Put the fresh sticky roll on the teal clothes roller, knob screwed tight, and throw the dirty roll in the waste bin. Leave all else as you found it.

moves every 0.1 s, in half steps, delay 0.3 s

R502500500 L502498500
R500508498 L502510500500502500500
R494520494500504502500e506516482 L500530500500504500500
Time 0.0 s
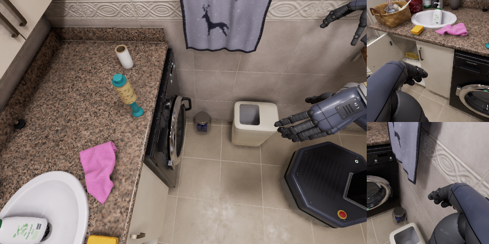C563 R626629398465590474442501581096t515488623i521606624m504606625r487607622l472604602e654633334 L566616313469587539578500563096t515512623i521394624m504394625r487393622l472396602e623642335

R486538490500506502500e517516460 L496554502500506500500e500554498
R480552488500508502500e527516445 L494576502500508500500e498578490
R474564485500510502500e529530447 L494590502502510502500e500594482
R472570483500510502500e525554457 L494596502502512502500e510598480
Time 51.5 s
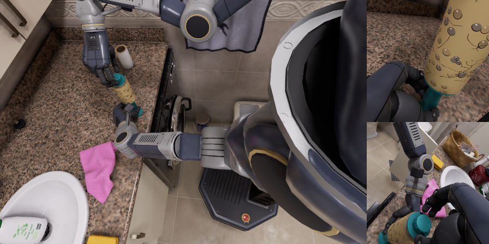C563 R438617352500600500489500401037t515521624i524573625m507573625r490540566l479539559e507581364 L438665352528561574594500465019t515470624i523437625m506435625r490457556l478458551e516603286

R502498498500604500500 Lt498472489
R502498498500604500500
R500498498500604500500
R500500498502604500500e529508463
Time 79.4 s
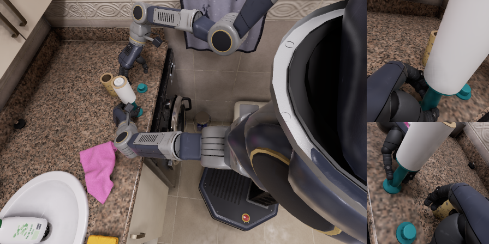C563 R441657382500600498426499433068t515505625i524588626m507589626r490540566l478539559e524596368 L438665352528561574594500465019t515470624i524437625m506436625r490457556l478458551e516603286

hold
R498516498t500504500i500496500m499496500
R498534498t500511500i500489500m499488500
R500542500t500511500i500489500
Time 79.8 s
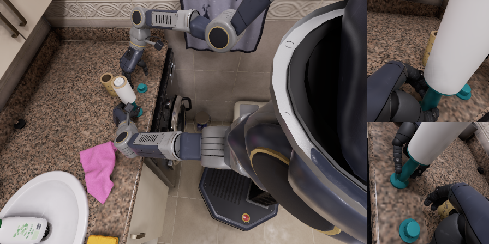C563 R441659382500600500429500429068t515505625i524588626m507589626r490540566l478539559e524596368 L438665352528561574594500465019t515470624i524437625m506435625r490457556l478458551e516603286

R500542500t500503500i499499500m500499499
R500536500t500508499i499497500m500497499r500501498l501500499
R502526498t500498500i500499500m500499500r500500501l501500500
R502512498t500503500i500495500m500495500r500500499
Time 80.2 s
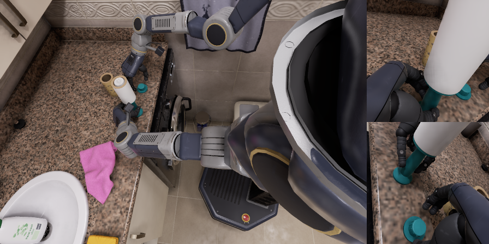C563 R441667382500600500429500429049t515515625i524579626m506579626r490540566l478539559e522594370 L438665352528561574594500465019t515470624i524437625m506435625r490457556l478458551e516603286

Rt500499500i500498500m500498500r500500501l500500501
Rt500506499i500497499
R502500498t500501500i500500499
Ri500501500
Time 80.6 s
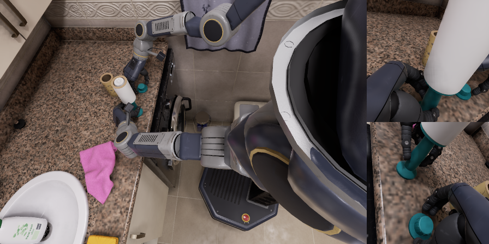C563 R441671382500600500429500430044t515517624i524576626m506576625r490540566l479539559e521593371 L438665352528561574594500465019t515470624i524437625m506435625r490457556l478458551e516603286

Rt500502500i500497500m500496500
Rt500511500i500489500m500488500
Ri500489500
Rt500511500i500489500m500489500
Rt500502499i499500500m500499499
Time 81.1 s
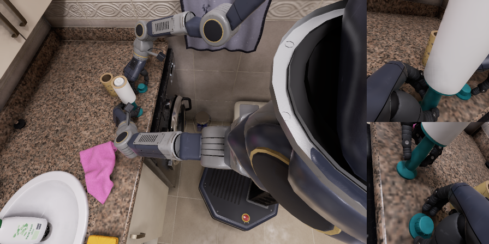C563 R441671382500600500429500429039t515520624i524574625m506574625r490540566l479539560e521593371 L438665352528561574594500465019t515470624i524437625m506435625r490457556l478458551e516603286

Rt501510497i499498499m500496497r500500498l500500498
Rt502519494i499495498m500492496r500500497l501500497
Rt501519494i499493497m500491496
R502492500t501519494i499490497m500489496r500500497l501501497
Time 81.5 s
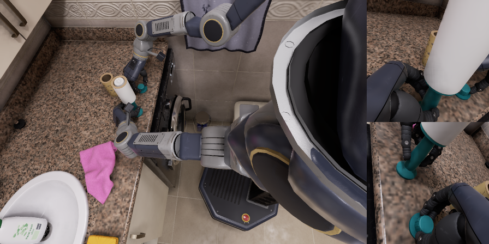C563 R440671382500600500429500429024t515526625i524565626m506566626r490540566l479539560e521593371 L438665352528561574594500465019t515470624i524437625m506435625r490457556l478458551e516603286

R502466498500496500500m500488496r500500497
R502436496500492500500l500500498
R502412496500484500500i499491498r500500497l500500498
R502400494500476498500
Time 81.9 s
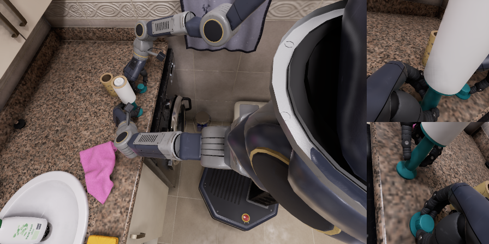C563 R441670382500600500429500429022t516529624i523565625m506566625r490540562l479540556e521593370 L438665352528561574594500465019t515470624i524437625m506436625r490457556l478458551e516603286

R500394494500472498500r500501497l500501498e472480501
R500394494500470500500
R498394490498468500500
R498396486498466498500r499501498l500501498
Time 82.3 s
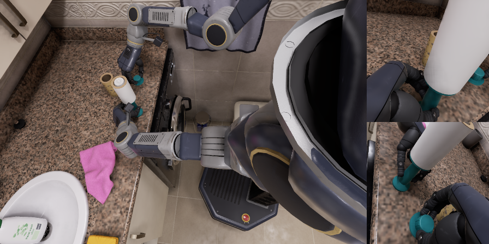C563 R441653381500600500438500422022t516528624i524565625m507566625r490540559l479540554e522594369 L438665352528561574594500465019t515470624i524437625m506435625r490457556l478458551e516603286

R499406478500464498500
R499420470500464498500
R499438460500464500500r500502499
R497454454500464500500
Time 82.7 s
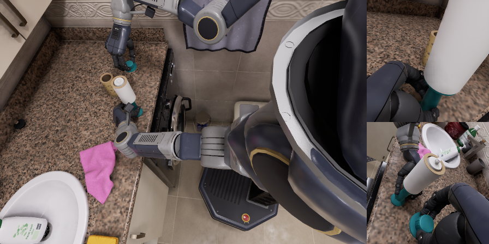C563 R440628379500600500461500408022t516528624i524565625m507566625r490542557l478541551e513586371 L438665352528561574594500465019t515470624i524437625m506435625r490457556l478458551e516603286

R497468448500464498500
R495480444498464498500
R495488438498464500500
R496492436500466500500
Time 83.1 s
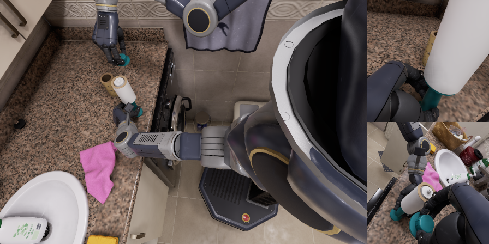C563 R440616370500600501488501401022t516528624i524565625m507566625r490543556l478542551e507580370 L438665352528561574594500465019t515470624i524437625m506435625r490457556l478458551e516603286

R497500442500474500500
R497506452498484500500
R501506474498492500500
R502502492
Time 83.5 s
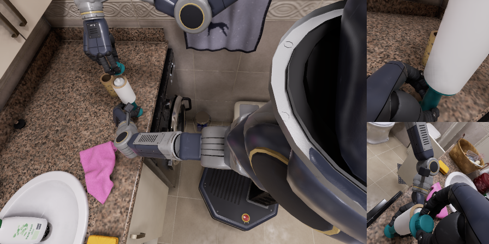C563 R438613356500600500514500401022t516528624i524565625m507566625r490543556l478542551e503575366 L438665352528561574594500465019t515470624i524437625m506435625r490457556l478458551e516603286

R502500500
hold
hold
R504502502
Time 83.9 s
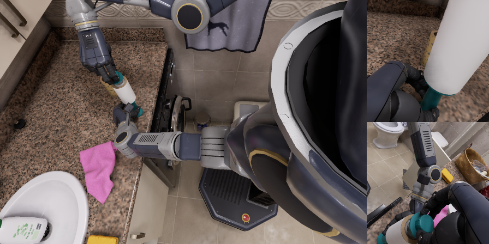C563 R438615352500600500520499402022t516528624i524565625m507566625r490543556l478542551e502574364 L438665352528561574594500465019t515470624i524437625m506435625r490457556l478458551e516603286

R506504504
R506506504
R504508502
R502508500
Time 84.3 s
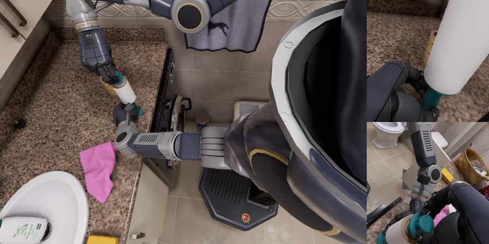C563 R438615352500600499520499402022t516528624i524565625m507566625r490543556l478542551e502574365 L438665352528561574594500465019t515470624i524437625m506435625r490457556l478458551e516603286

R502508500502500500500
R502508500
R502508498
R502506500
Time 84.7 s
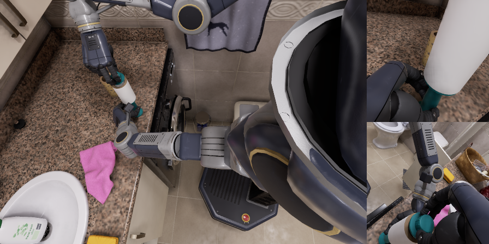C563 R438617352501600499520499402022t516528624i524565625m507566625r490543556l478542551e503575365 L438665352528561574594500465019t515470624i524437625m506435625r490457556l478458551e516603286

hold
R502500500
hold
R502500500500506500500t500519494m499489496
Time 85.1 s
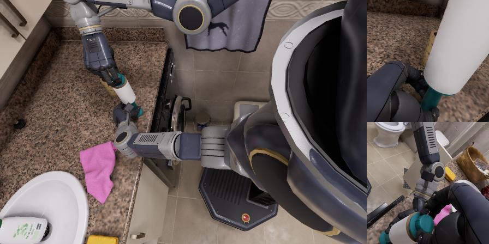C563 R438618352500600500520500402022t516528624i524565625m507566625r490543556l478542551e503575365 L438665352528561574594500465019t515470624i524437625m506435625r490457556l478458551e516603286

R502500500500542502500
R504500500500578502500
R504500500500598500500t501518495i499492498e567574462
R504500500500606500500
R504500500500608500500
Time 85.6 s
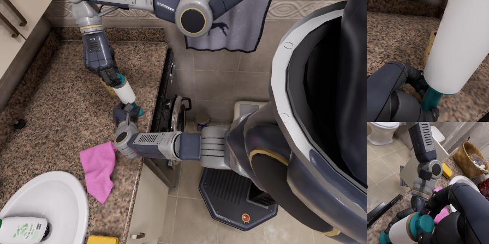C563 R438618352500600500498500400022t515528624i524565625m506566625r490543556l478542551e509584362 L438665352528561574594500465019t515470624i524437625m506435625r490457556l478458551e516603286

R502502500500608500500
R502502500500606500500
R504500500500606500500e555526463
R504500500502608500500
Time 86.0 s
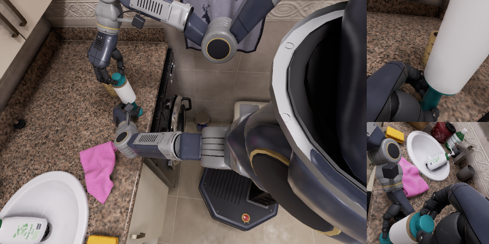C563 R439618352500600500427500431022t514528624i524565625m506566625r490543556l478542551e525597354 L438665352528561574594500465019t515470624i524437625m506435625r490457556l478458551e516603286

R502500498502608500500 Lt501472489i498515494m499515495
R500500498500608500500
R500500498500608500500
R502500498502608498500
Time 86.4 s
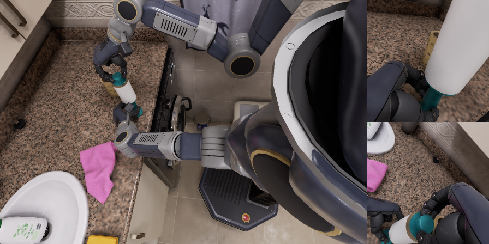C563 R439618353500600500400500495022t514528624i524565625m506566625r490543556l478542551e534601348 L438665352528561574594500465019t515470624i524437625m506435625r490457556l478458551e516603286

R502500498502608498500
R500500500500608500500
R500500500500606500500
R502500500500606500500 Lt500473490i497514495m499514495
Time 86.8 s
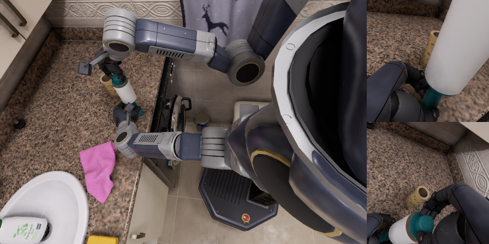C563 R439618352500600499435501576022t514528624i524564625m506566625r490543556l478542551e528594337 L438665352528561574594500465019t515471624i525438625m506435625r490457556l478458551e516603286

R502500502502602500500
R502498502502570500500
R502498500500530500500t503518494
hold
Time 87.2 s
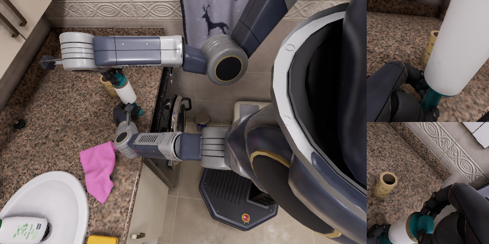C563 R439618352500600500511500599022t514528624i524564625m506566625r490543556l478542551e511578331 L438665352528561574593500465019t515471624i525438625m506435625r490457556l478458551e516603286

hold
Rt502516496i499493498m500491497
Rt500507498i499497499m500496498
Rt499500500i500501500m500501500
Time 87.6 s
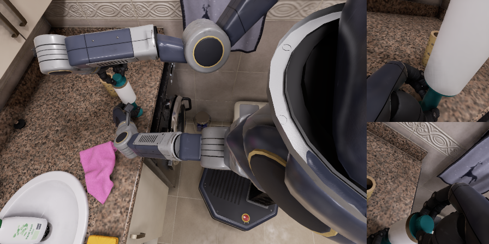C563 R439618352500600500533500595022t515528624i524565625m506566625r490543556l478542551e508574332 L438665352528561574593500465019t515471624i524438625m506436625r490457556l478458551e516603286

Rt500499500i500502500m500502500
Rt500497500i500503500m500503500
Rt500496500i500504500m500504500
Rt500494500i500506500m500505500r500499502l500499501
Rt500496500i500505500r500498506l500498505
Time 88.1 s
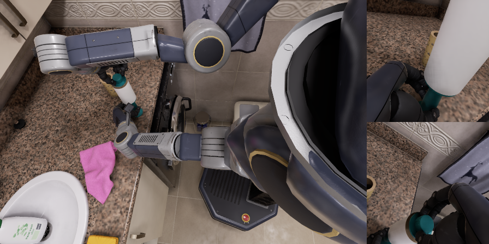C563 R439618352500600500532500595027t515526624i524567625m506568625r490543556l478542551e508574332 L438665352528561574594500465019t515471624i524438625m506436625r490457556l478458551e516603286

Rr500498504l500499504
Rr500497504l501499506
Rr500498504
Rl501499504
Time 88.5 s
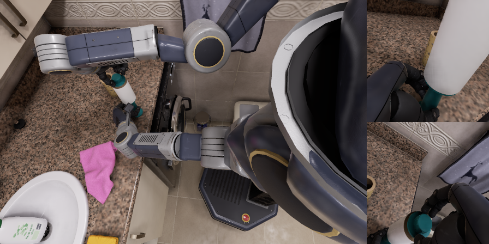C563 R439618352500600500532500595037t515521624i524573625m506573625r490542559l478540554e508574332 L438665352528561574594500465019t515471624i524438625m506436625r490457556l478458551e516603286

R502498502l500500502
R502494502r500500502
R502492504500498500500
R502494502500470500500r500501501
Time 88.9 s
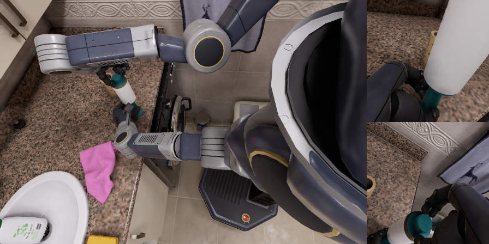C563 R439618352500600500532500595038t515520624i524573625m506573625r490539564l479539559e508574332 L438665352528561574594500465019t515471624i524438625m506436625r490457556l478458551e516603286

R502498500500428500500r500501501e558564493
R504500500500402500500
R504498502500396500500
R504498502500394500500
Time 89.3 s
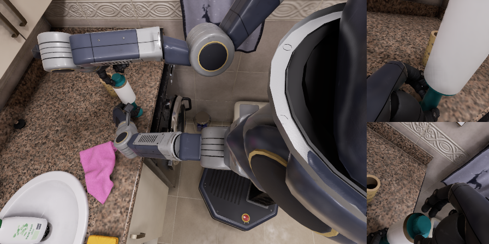C563 R438617352500600500507500600038t515520624i524573625m506573625r490540565l478539559e514580331 L438665352528561574594500465019t515471624i524438625m506436625r490457556l478458551e516603286

R502500500500392500500
R502500500500392500500
R502498502500394500500
R502498502500394502500
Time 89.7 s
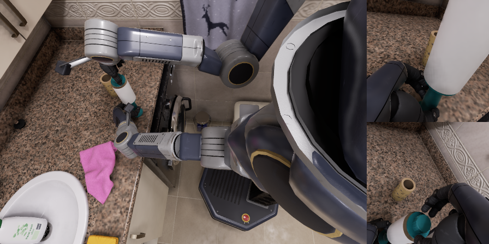C563 R439617352501600500440501580038t515520624i524573625m506573625r490540566l478539559e526593336 L438665352528561574594500465019t515471624i524438625m506436625r490457556l478458551e516603286

R502500502498392500500
R502500502498392500500
R500500502498394500500e457484527
R500500500498394500500
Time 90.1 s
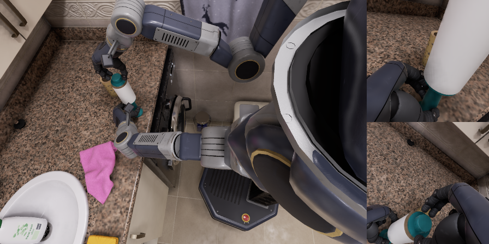C563 R439617352501600501400501502038t515520624i524573625m506573625r490540566l478539559e534600347 L438665352528561574594500465019t515471624i524438625m506436625r490457556l478458551e516603286

R500498500498392500500
R502498502498392500500
R502498502498392498500
R502498502500394498500
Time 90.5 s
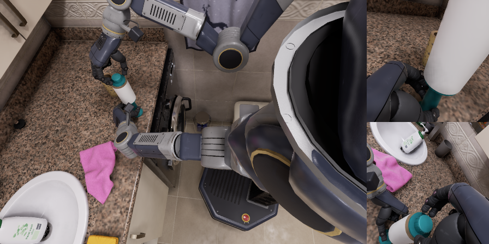C563 R439617352500600501430500429038t515520624i524573625m506573625r490540566l478539559e522595354 L438665352528561574594500465019t515471624i524438625m506436625r490457556l478458551e516603286

R502498500500396500500
R502498502498422500500
R502496502498464500500
R504498500
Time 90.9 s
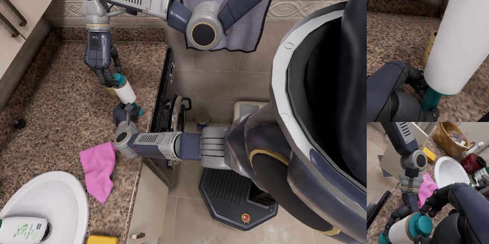C563 R439617352500600501503501400038t515520624i524573625m506573625r490540566l478539559e506580363 L438665352528561574594500465019t515471624i524438625m506436625r490457556l478458551e516603286

R504498500500500500500
hold
hold
R500502500t500508500i500492500m500492500
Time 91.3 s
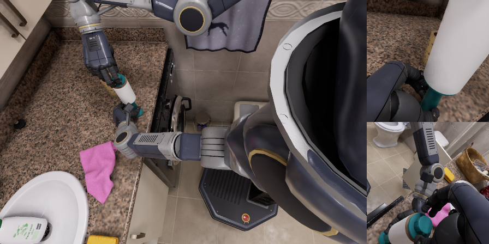C563 R439617352500600500520500402038t515520624i524573625m506573625r490540566l478539559e503576365 L438665352528561574594500465019t515471624i524438625m506436625r490457556l478458551e516603286

R498504498t500511500i500488500m500488500
Rt500511500m500489500
R500502500t500503499i499499499m500499499
Rt501511496i499498498m500497497r500500498l501500498
Rt501518494i498495498m500493496r500500497
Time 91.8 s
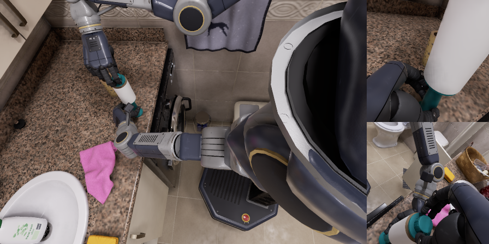C563 R438617352500600500519500402024t515526625i524565626m506566626r490540566l478539559e503576365 L438665352528561574594500465019t515471624i524438625m506436625r490457556l478458551e516603286

Rt501518495i499492498l501500497
R502500498500506500500i499491498m499490497r500500497
R502500498500540500500r500500497l500500498
R502502498500578500500l500500498e551566469
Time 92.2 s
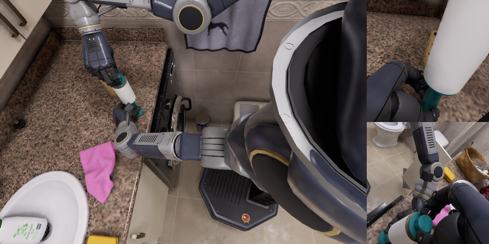C563 R438618352500600500519500402023t515528623i524566625m507567625r490540564l479539558e503575365 L438665352528561574594500465019t515471624i524438625m506436625r490457556l478458551e516603286

R504502500500598500500t502518495r500500497l500501498
R504502500502606500500
R504502500502608500500i498492498r500501497l500501498
R502502500500608500500 Li497515494
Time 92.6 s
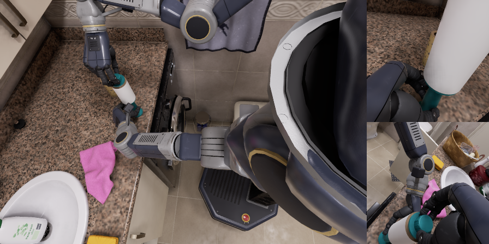C563 R438618352500600500490500401022t515528624i524565625m506566625r490540561l479540555e509583362 L438665352528561574594500465019t515471624i524438625m506436625r490457556l478458551e516603286

R502502500500608500500
R502502498500608500500r500501498l500501498e557526461
R502502498500608500500
R502502498502608500500
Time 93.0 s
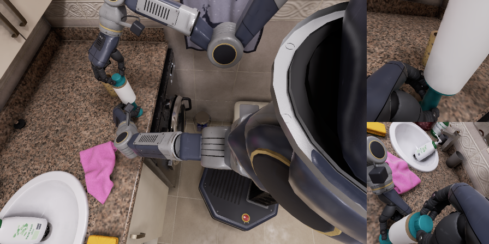C563 R439618352500600500421500438022t515528624i524565625m506566625r490541558l479541553e525596353 L438665352528561574594500465019t515471624i524437625m506436625r490457556l478458551e516603286

R502502500502610500500r499502499
R502502500502610500500
R502502498502608500500
R502502498502608498500
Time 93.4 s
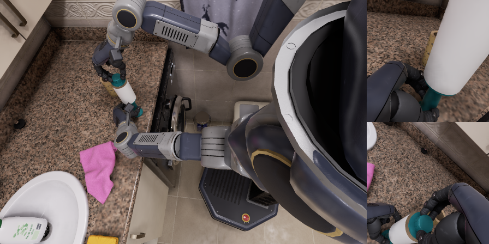C563 R439618352500600499403501525022t515528624i524566625m506566625r490542556l478542551e534600344 L438665352528561574594500465019t515471624i524438625m506436625r490457556l478458551e516603286

R502502500502608498500
R502502500502608498500
R502500500500606500500
R502500500500602500500
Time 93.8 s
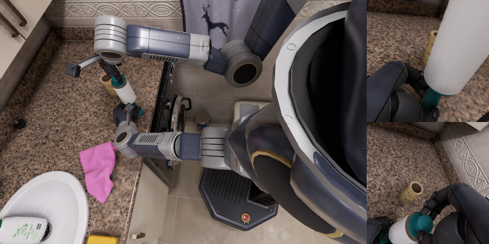C563 R439618352500600499443501582022t515528624i524566625m506566625r490543556l478542551e528594337 L438665352528561574594500465019t515471624i524438625m506436625r490457556l478458551e516603286

R502500500500572498500
R502500500500530500500
hold
hold
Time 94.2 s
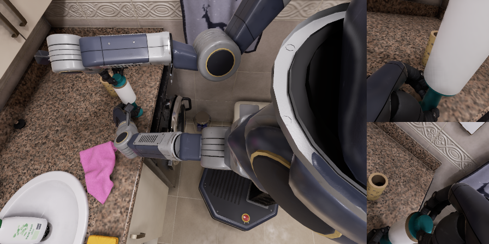C563 R438618352500600500526500597022t515528624i524566625m506566625r490543556l478542551e508574332 L438665352528561574594500465019t515471624i524438625m506436625r490457556l478458551e516603286

Rt501511497i499494498m500494498
R502500500t500503500i500499500m500499500
Rt500499500i500501500m500501500
Rt500498500i500503500m500502500
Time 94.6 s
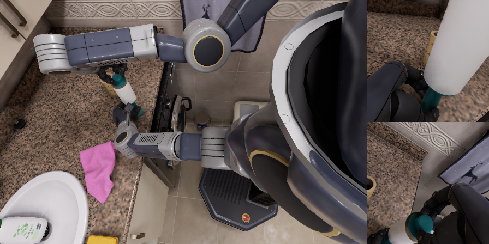C563 R438618351500600500532500595023t515528624i524566625m506566625r490543556l478542551e508573332 L438665352528561574594500465019t515471624i524438625m506436625r490457556l478458551e516603286

Rt500497500i500504500m500503500
Rt500495500i500505500m500505500r500499501l500500501
Rt500495500i500505500r500498504l500498504
Ri500503500l500499503
Rr500499506l501498505
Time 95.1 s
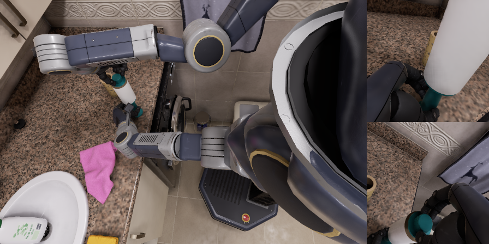C563 R438618351500600500532500595031t515524624i524570625m506570625r490543556l478542551e508573332 L438665352528561574594500465019t515471624i524438625m505436625r490457556l478458551e516603286

Rm501501500l501500503
Rl500500503
R502498502r500500502l500500502
R502496502r500500502
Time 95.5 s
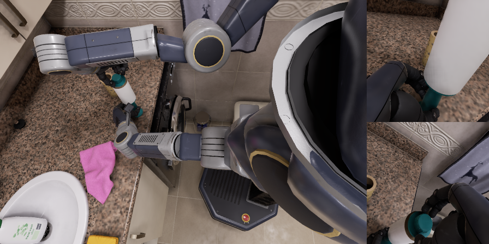C563 R438618351500600500532500595037t515521624i524573625m506573625r490541562l478540556e508573332 L438665352528561574594500465019t515471624i524438625m505436625r490457556l478458551e516603286

R502494502r500500502
R502496502500488500500r500500502l501500501
R502498502500448500500e540546491
R502500500500412500500r500499501
R504498500500398500500l500499501
